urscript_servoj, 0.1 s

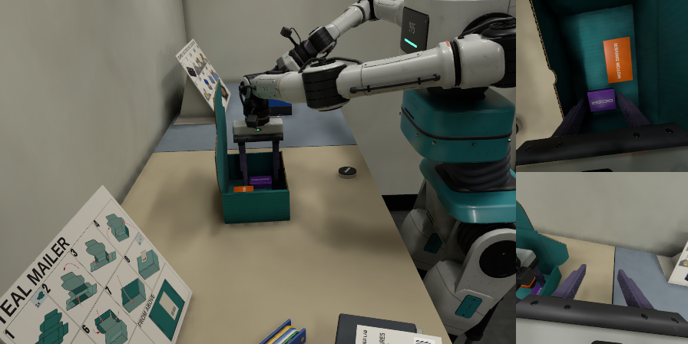R joints 109 78 -122 132 -150 50 -104, 528 -299 996, 81 6 -58, 8 -100 0, 76. L joints 79 -11 -97 51 84 -79 156, 498 -86 820, 0 0 -100, 100 6 0, 72. Torso joints 375. Base. Camera 424 1029 1358, 7 -91 -42, -100 -5 -5
servoj([1.8993, 1.3528, -2.1318, 2.3077, -2.6224, 0.8774, -1.8133]) # right
rq_move(104) # right
servoj([1.3717, -0.1846, -1.6965, 0.8836, 1.4738, -1.3830, 2.7242]) # left
rq_move(111) # left
set_torso([0.375])
set_base([0.000, 0.000, 0.0000])

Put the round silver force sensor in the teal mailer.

servoj([1.9392, 1.2972, -2.1101, 2.3837, -2.3814, 1.0304, -1.8792]) # right
rq_move(105) # right
servoj([1.4364, -0.1598, -1.6477, 0.9480, 1.4948, -1.4520, 2.7522]) # left
set_base([0.000, 0.000, 0.0002])
